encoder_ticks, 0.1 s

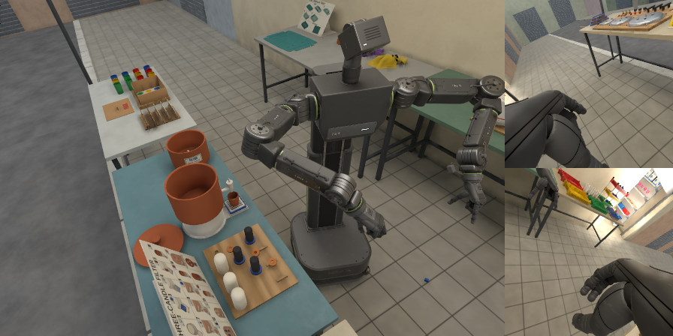R joints 106 40 -112 94 113 -42 -19, 554 -90 1067, 0 0 -100, 45 90 0, 24, tips 13 21 105, 20 57 105, 5 58 105, -9 34 55, -19 34 49. L joints 72 86 -99 124 37 -37 85, 447 312 942, 8 -33 -94, -97 -24 0, 61, tips 13 10 103, 13 -89 104, 5 -37 62, -8 -34 56, -18 -33 50. Torso joints 780. Base. Camera 1076 -418 1858, -75 0 -66, 10 99 -11
3252,2504,777,3120,3337,1569,1831,24,13,21,105,20,57,105,5,58,105,-9,34,55,-19,34,49,2865,3028,917,3464,2474,1628,3013,61,13,10,103,13,-89,104,5,-37,62,-8,-34,56,-18,-33,50,780,0,0,2048

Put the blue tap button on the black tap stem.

3254,2506,776,3123,3335,1570,1834,24,13,21,105,20,58,105,5,57,105,-9,34,56,-18,34,49,2865,3030,917,3466,2472,1627,3015,61,13,11,103,13,-89,104,5,-36,63,-8,-34,55,-18,-33,49,780,-1,20,2124
